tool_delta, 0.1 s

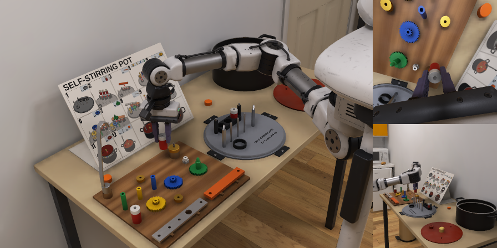R -115 734 1059, -1 100 0, -98 -1 19, 25. Base. Camera 835, -3 54 84, 100 6 0

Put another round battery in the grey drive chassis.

R459470474500500500491 B500500500
